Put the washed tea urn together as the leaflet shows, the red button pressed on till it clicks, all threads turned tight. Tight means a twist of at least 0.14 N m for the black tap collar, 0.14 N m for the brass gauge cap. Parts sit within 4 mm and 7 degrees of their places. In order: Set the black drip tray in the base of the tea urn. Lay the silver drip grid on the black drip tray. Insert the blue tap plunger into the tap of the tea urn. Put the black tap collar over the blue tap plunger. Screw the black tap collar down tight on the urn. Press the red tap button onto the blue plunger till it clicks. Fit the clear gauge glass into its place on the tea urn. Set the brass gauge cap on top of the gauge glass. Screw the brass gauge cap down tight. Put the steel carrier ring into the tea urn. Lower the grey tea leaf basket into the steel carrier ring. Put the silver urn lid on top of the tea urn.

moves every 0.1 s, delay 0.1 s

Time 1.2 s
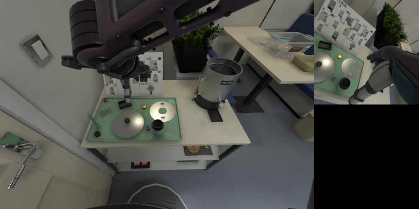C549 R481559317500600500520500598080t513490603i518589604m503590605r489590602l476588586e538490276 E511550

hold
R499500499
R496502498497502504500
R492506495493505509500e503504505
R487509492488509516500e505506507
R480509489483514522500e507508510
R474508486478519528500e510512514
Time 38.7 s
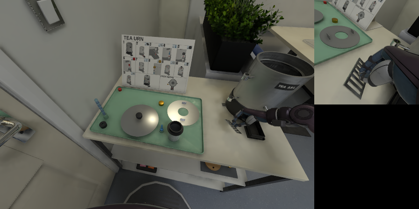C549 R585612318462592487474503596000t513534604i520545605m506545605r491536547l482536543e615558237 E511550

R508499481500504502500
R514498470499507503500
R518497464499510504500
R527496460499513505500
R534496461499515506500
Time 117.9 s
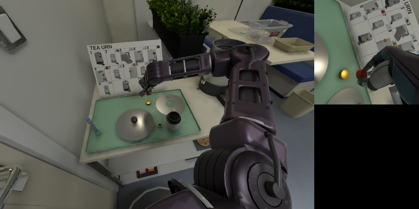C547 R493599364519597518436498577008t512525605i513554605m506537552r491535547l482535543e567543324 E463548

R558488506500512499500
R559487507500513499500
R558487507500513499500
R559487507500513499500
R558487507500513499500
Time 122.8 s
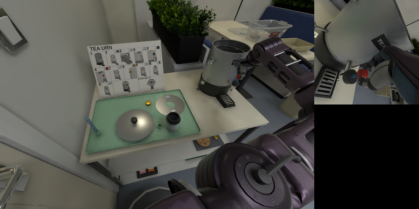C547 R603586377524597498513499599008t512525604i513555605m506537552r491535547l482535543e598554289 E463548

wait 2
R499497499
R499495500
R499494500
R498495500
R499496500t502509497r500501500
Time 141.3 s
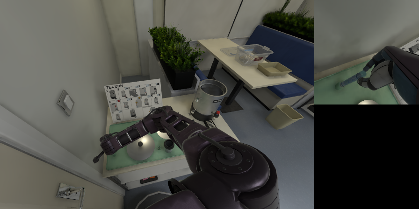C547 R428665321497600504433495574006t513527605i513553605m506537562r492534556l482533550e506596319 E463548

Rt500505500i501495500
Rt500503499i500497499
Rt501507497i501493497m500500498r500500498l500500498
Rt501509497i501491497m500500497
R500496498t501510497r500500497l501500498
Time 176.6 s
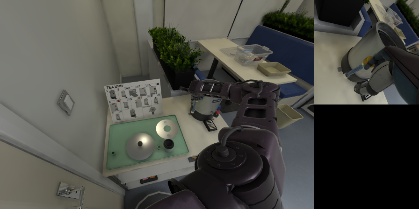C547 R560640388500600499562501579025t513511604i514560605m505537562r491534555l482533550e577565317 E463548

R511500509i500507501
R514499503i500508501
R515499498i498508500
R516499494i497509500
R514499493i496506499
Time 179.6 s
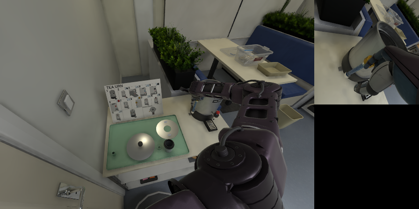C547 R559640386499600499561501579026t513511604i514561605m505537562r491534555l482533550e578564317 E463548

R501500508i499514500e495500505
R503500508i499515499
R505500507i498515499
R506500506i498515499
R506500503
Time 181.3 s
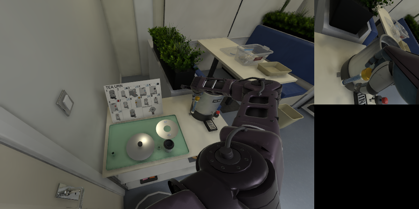C547 R561636391505600497543500590026t513513604i512567606m505537563r492534556l482532550e578562316 E463548

R509500502499481495500
R508499502499482495500
R508499502499482495500
R507500502499482495500
R506504501500487497500
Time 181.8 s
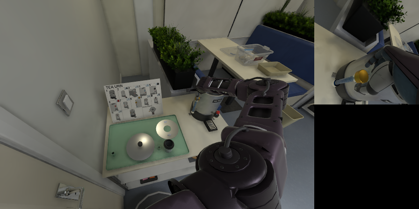C547 R566636392515599499509500600026t513512604i513567605m505537563r492534556l482532550e580561314 E463548

R503509500500492498500
R500510499
hold
R499501499
hold
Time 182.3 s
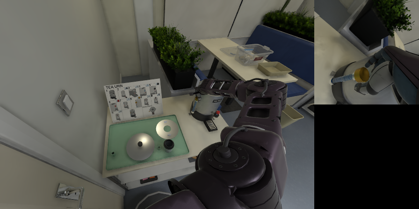C547 R567639393518598500499500600026t513512604i513567605m505537563r492534556l482532550e579562315 E463548

hold
Rt500505500i500495500
hold
Rt500505500i500495500
Rt500504500i500494500
Rt500504500i500494500
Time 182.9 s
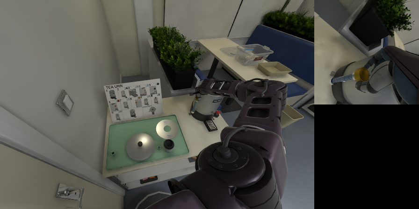C547 R567639393518598500499500600018t513518605i513561606m505537563r492534556l482532550e579562315 E463548

Rt500504500i500494500
Rt500506498i501493498
Rt501520494i503480493m500500497r500500498l501501498
Rt503532487i505469485
Rt504535485i506467483r500500497l501500498
R498499499500504500500t504535485i505467484m500500497l500500498
R498499499500510500500r500500498l500500498
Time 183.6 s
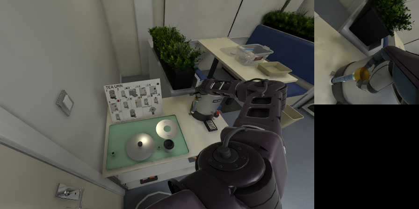C547 R567640393518598500501500600014t512520604i513557605m505537559r492534553l482533548e579562315 E463548

R498499499501515500500t505532487i505470486m500500497r500500498l500500498
R499499500501517500500t505524492i502477491m500500497r500500498l500500498
R499499500500517500500i503477492r500500498
R499498500500516500500t508527490i505475490m500500498r500500498l500501498
R499498500500517500500t509530488i505471488m500500498r500501498
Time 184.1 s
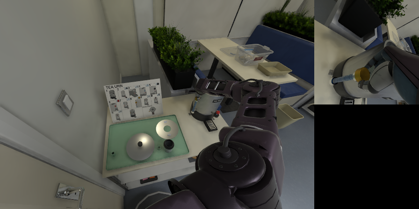C547 R567640393517598495527500596013t508521604i514557605m505537555r492534550l482533545e576564317 E463548

R498499500500517500500t510533486i505468485r500501498l500501498
R498498500500517500500t511535484i507468484m500501498
R498498499500517500500i506468484r500501499l500501499
R498498499500515500500t513535484
R498498500500511500500
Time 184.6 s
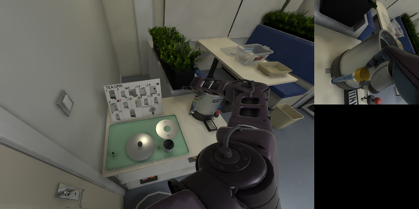C548 R567640393515598490553500585013t507521604i513556605m505538552r492535548l482535543e572567319 E463548

R497498500501507500500
R499499499500499500500
Rt515535484r500501499
hold
R498499499
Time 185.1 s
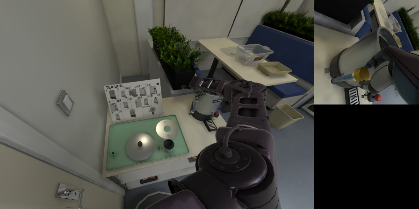C547 R567640393514598490554500584013t508521604i513556605m505538552r492536547l482535543e572567320 E463548

hold
Rt512527490i504475490
Rt504510498i501491498
Rt500499500i501501500
Rt500497500i501503500
Rt500495500i500504500
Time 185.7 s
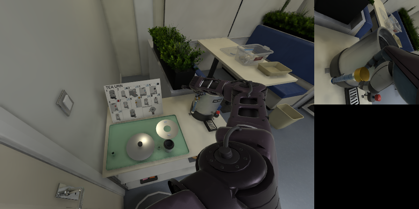C547 R567640393514598490554500584017t507519604i513559605m505538552r492536547l482535543e572567320 E463548

Rt503491500i500509500m500499504r500498504l500499503
Rt504493500i500509500m500498506r500499503
Rt504497500i500504500m500499507r500498505l501498505
Rm500500505r500500503l500500503
Rt501501500m500500504r500500503l500500502
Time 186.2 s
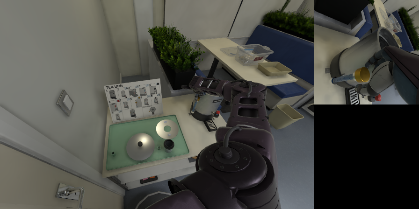C547 R567640393514598490555501584027t512511604i513567605m505536560r492534552l482533547e572567320 E463548

Rr500500502l500500501
Rl500500501
Rr500500502
Rr500499502l501499502
R499493499
R499483499
R495473496500498500500
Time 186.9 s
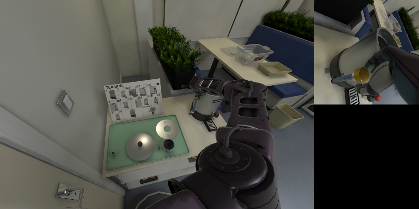C548 R567637393514598490555500584026t512512604i513566605m505536562r492533556l482533550e573566319 E463548

R488468490500496501500
R479470484501492502500
R473477480501490502500
R471484479500489502500
R474489482500491502500
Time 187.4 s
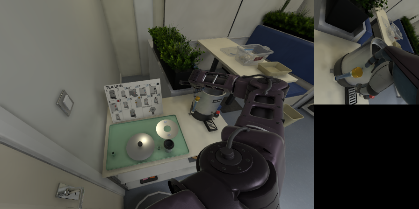C547 R557625386513599493543500590026t512512604i513566605m505536562r492533556l482533550e579559315 E463548

R482493487500493502500
R491497493
hold
hold
R499499499t501499500i505508500m499496502r500497502l501498502
Ri504508501m499500506r500498504l501499504
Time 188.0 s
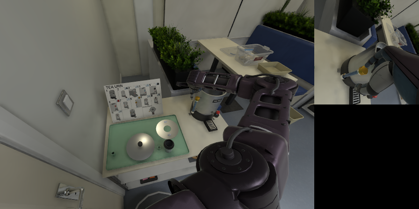C547 R553623383512599494538501593026t512512604i513567605m505536562r492533556l483532550e581558314 E463548

Ri504515499m499503509r500498504l501499504
Ri502515498m500504509r500498504l501499504
Ri501515497m500505509r500498504l501499504
Ri501513496m500506509r500498504l501499504
Ri501510496m500506508r500498504l501499504
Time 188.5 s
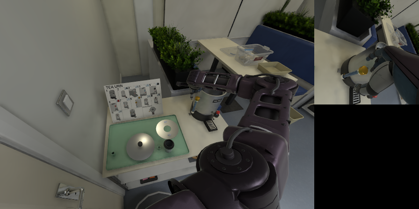C547 R553623383512599494538501593039t513511604i518587604m505538574r492530562l484530556e581558314 E463548

Ri501508497m500507508r500499504l501499504
Ri500504498m500508508r500499504l501499504
Ri500504498m500509507r500499504l501500504
Rm499510507r500499504l501500504
Rm500510506r500499504l501500504
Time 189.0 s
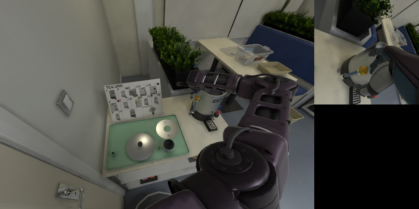C547 R553623383512599494538501593052t513511604i519600599m504551588r492527570l485528563e581558314 E463548

Rm500511505r500499504l500500504
Rm500512504l500500504 B500496500
Rm500512504l500500503 B502486500
Rm500513503 B504474501
Rm500510502 B505465502
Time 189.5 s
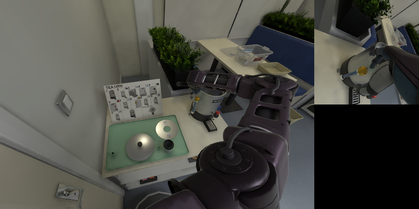C547 R554622384512599494538501593061t513511604i519601598m504570597r492526576l485528569e584558317 E463548

Rm500508502 B505464502
Rm500506502 B504470501
R497498497500500500500m499505502 B502483500
Rm499504502
Rm500504502
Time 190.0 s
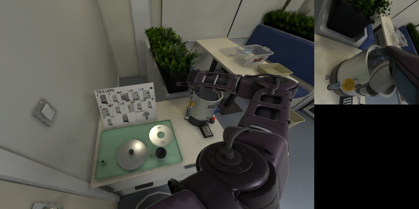C548 R552624382511599493538502593067t513511604i519601598m504582600r492526576l485528569e579558312 E463548

Rm500504502
Rm500505501
Rm500505501
Rm500505501
R499499499m500504501
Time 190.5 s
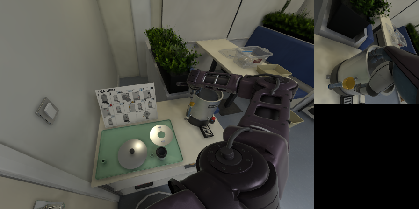C548 R553623383512599493538502593071t513511604i519601598m503590603r492526576l485528569e581558314 E463548

Rm500504501
Rm500505500
Rm500505500
Rm500505500
R494501495500498500500
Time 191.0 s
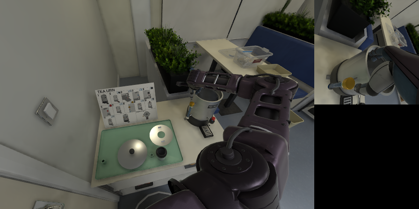C547 R553623383512599494538502593075t513511604i519601598m503598604r492526576l485528569e581558314 E463548

R485504489500495501500
R475510482500491502500
R468517477500488503500
R463526473500486504500
R461534472500486504500
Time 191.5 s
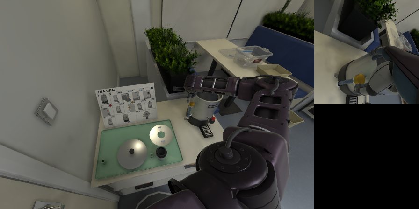C547 R543628376510599495525502597076t513511604i519601598m503600604r492526576l485528569e581559314 E463548

R463540474499486504500
R464544475499487503500
R466546476499488503500
R466546476499488503500
R467547476499488503500
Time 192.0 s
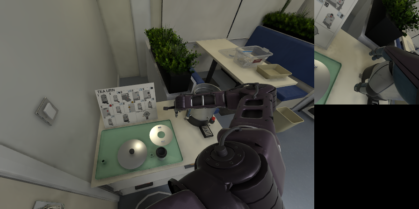C547 R525649364505600496503504600076t513511604i519601598m503600604r492526576l485528569e574571317 E463548

R467547476500488503500
R471547479500489503500e478530503
R477547483499491502500
R484544489500494502500
R491540493500497501500
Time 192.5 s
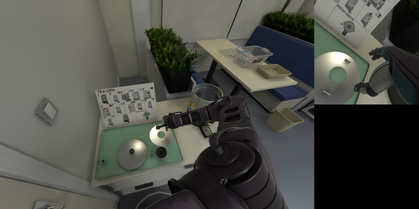C547 R511673354502600495485506599076t513511604i519601598m503600604r492526576l485528569e564586318 E463548

R495532496
R498525498500499500500
R499515499
R500507499
hold
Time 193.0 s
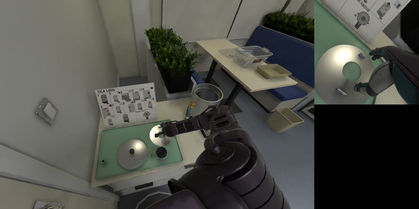C547 R510686353501600494482506598076t513511604i519601598m503600604r492526576l485528569e559593316 E463548

hold
R495507500
R492515502
R491521502500499500500
R494521501
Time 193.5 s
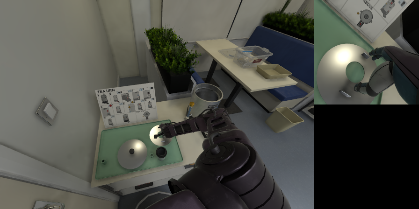C547 R508691354501600495482506598076t513511604i519601598m503600604r492526576l485528569e555597315 E463548

R497518500
R499514499
hold
R499502499
hold
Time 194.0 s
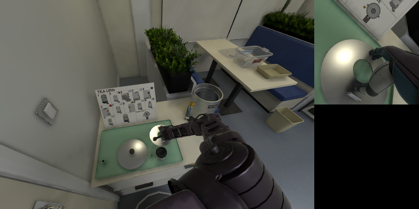C547 R507697354501600495481505598076t513511604i519601598m503600604r492526576l485528569e551601314 E463548

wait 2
Rt500497501i501506496m500508497
Rt501492502
hold
Rt500491500i500504497m500504498
Rt501489499i501506496m500505497
Rt501486498i500506496m500507496
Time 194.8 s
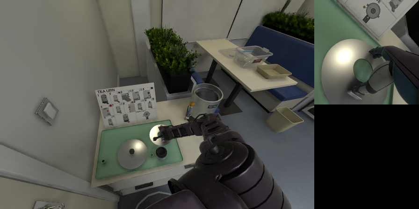C547 R507697354501600494481506598080t513506606i520605596m503606601r492526576l485528569e551601314 E463548

Rt502483497m500509495
Rt502478495i500508494m500510495
Rt503474493i500510492m500511494
Rt503470491m500512493
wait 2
R499495499
R499490499e504492505
R499485500
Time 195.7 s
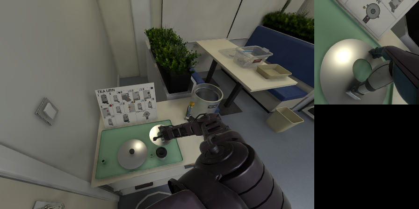C547 R507695354501600495481505598080t515505607i520605596m504605602r492526576l485528569e552600314 E463548

R500485499
R500489499
hold
hold
hold
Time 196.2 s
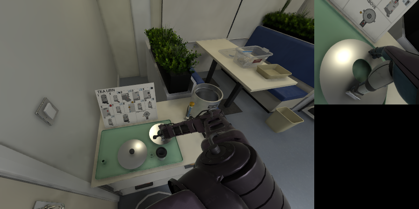C547 R507691354501600495481506598080t515505607i520604596m504605603r492526576l485528569e554597315 E463548

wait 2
R499496501
R497489506
R495479513500501500500e501486510
R493468520500502500500e501479515
R492456525500503500500e503472517
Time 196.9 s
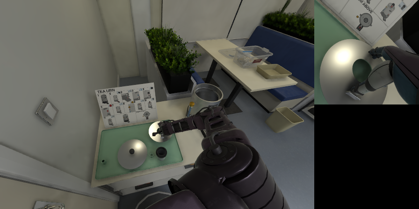C547 R505684358501600494483506598080t515505607i520604596m504605603r492526576l485528569e554592319 E463548

R493445527500504500500e505465518
R495435527500504500500e509459516
R499428523500505500500t503476493i499506496m499506496e513456513
R504423517500505500500t504469489i499509494m499509494e518454508
R508423508500506500500t504468488i498511492m498511493e522456502
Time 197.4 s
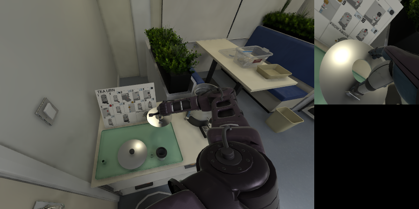C548 R504653371500600494490505599080t517502607i520602598m503602603r492526576l485528569e560573325 E463548

R512426498500505500500t502468486i499511492m499515492e525459496
R514432488500505499500t501469487i499511492m499515492e527464491
R515442481500504499500i499513491m500515492e527472487
R514452477500503500500e525477486
R513462476500502500500
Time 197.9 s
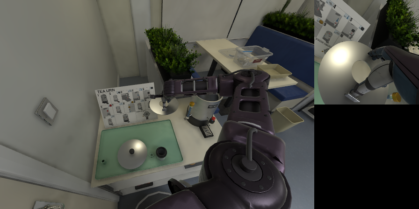C547 R511622366500600495498505600080t516501606i519601599m503601604r492526576l485528569e572556321 E463548

R509472478
R506482483
R503489490
hold
R499498498
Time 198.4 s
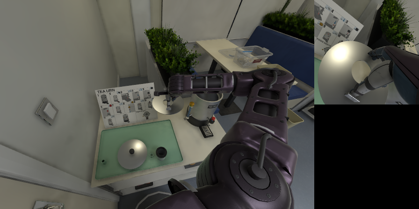C547 R514613359500600495499505600080t516501606i519601599m503601604r492526576l485528569e578554317 E463548

hold
hold
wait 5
B498496500
B493486500
B488474499
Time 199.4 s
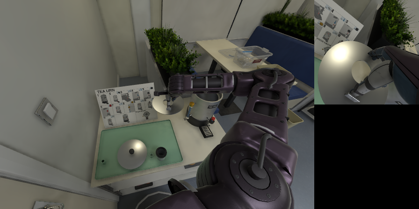C547 R514613359500600495499505600080t516501606i519601599m503601604r492526576l485528569e580554317 E463548

B485468499
B486470499
B491480500
R494498497
R489498497500500499500
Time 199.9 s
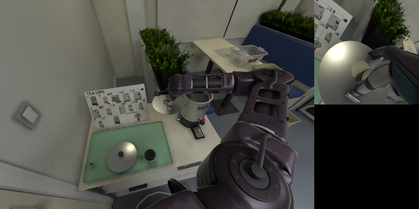C548 R513614358499600495499505600080t516501606i519601599m503601604r492526576l485528569e574554316 E463548

hold
hold
hold
hold
hold
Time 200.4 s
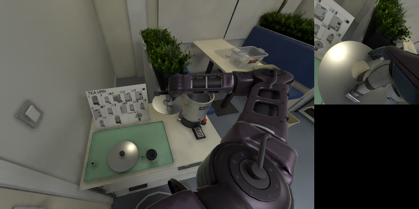C547 R514614359500600494499506600080t516501606i519601599m503601604r492526576l485528569e577554317 E463548

hold
hold
hold
hold
R505500506500503500500
